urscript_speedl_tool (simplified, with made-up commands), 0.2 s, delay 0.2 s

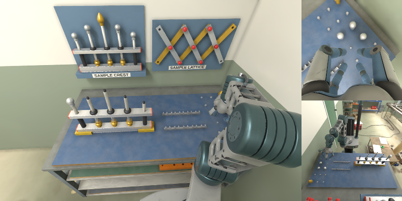R 379 531 476, 28 91 32, 16 28 -95, 46, tips 0 -33 157, 33 0 157, 0 32 157, -32 0 157. Base. Head -4 43. Camera 683, 0 68 73, 100 0 0

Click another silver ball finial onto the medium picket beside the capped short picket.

speedl(in_tool([0.105, 0.002, 0.136, -0.06, 0.04, 0.21]), a=5)
rq_move(181)
set_thumb([0.000, 0.000, 0.000])
set_index([0.000, 0.000, 0.000])
set_middle([0.000, 0.000, 0.000])
set_ring([0.000, 0.000, 0.000])
set_base([0.000, 0.000, 0.00])
set_head([0.00, 0.00])
